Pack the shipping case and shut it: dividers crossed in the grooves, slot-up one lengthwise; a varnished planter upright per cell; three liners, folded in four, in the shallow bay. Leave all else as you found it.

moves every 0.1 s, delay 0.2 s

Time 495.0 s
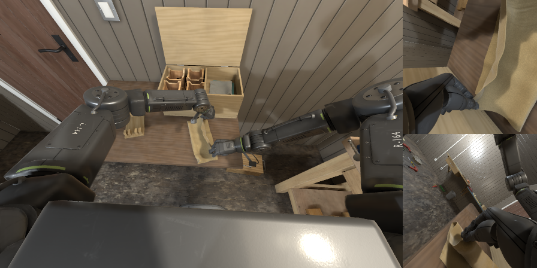C558 R514641313458589517410460484000t512538605i521538604m505543607r491536547l482535543e597553298 L503641367460579547410456497000t515467606i515457606m505465604r492464547l482465543e439569315 E503557

R503505500e503510497 L503505499
R501503500e502507498
Re501503499
hold
hold
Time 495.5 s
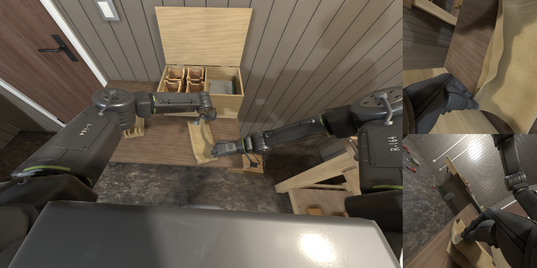C558 R516643313456588517410458484000t512538605i521538604m505543607r491536547l482535543e599556297 L505643367459578548411455497000t515467606i515457606m505465604r492464547l482465543e441571315 E503557

hold
hold
R500500499500500501500
L498499499
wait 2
R499499498 L498500499
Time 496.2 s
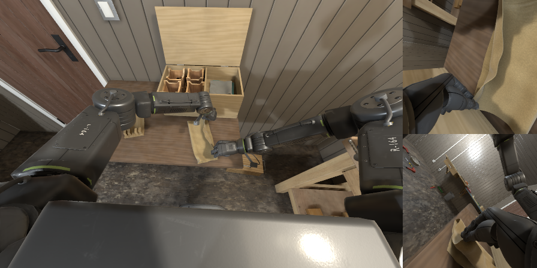C558 R516643313455588516411458484000t512538605i521538604m505543607r491536547l482535543e599556297 L504643367459578548411455497000t515467606i515457606m505465604r492464547l482465543e441571315 E503557

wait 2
L499499499
hold
Re505508495
Re513518487
Re518524481
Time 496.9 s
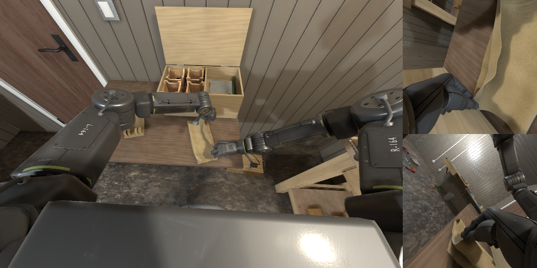C558 R516643313455588516411458484000t512538605i521538604m505543607r491536547l482535543e600557296 L504643367459578548411455497000t515467606i515457606m505465604r492464547l482465543e441571315 E503557

Re518523480
Re515522481
Re512522482
Re511522482
Re509523482
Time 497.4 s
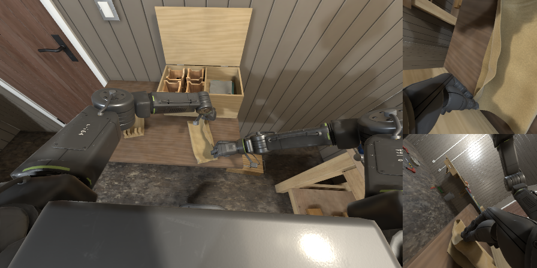C558 R516643313455588516411458484000t512538605i521538604m505543607r491536547l482535543e606566288 L504643367459578548411455497000t515467606i515457606m505465604r492464547l482465543e441571315 E503557

Re508523482
Re507524481
Re505526480
Re504528478
R499500499e503530476
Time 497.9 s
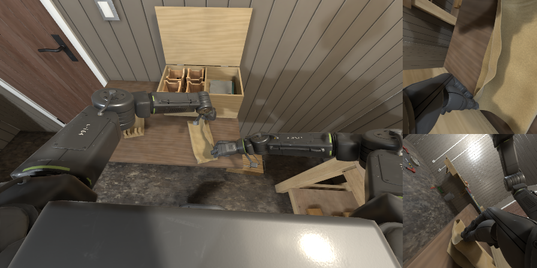C558 R516643313455588516411457484000t512538605i521538604m505543607r491536547l482535543e610575281 L504643367459578548411455497000t515467606i515457606m505465604r492464547l482465543e441570315 E503557

Re501533474
Re498536471
R500500500e496533474
Re496522482
hold
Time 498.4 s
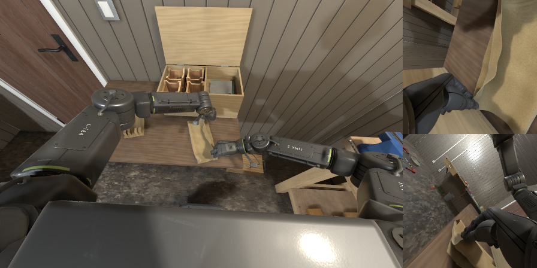C558 R515643313455588516411457484000t512538605i521538604m505543607r491536547l482535543e610588270 L504643367459578548411455497000t515467606i515457606m505465604r492464547l482465543e441571315 E503557

hold
hold
hold
hold
R498498499501500499500 L498498499
R497497498501500498500 L497497498500500499500
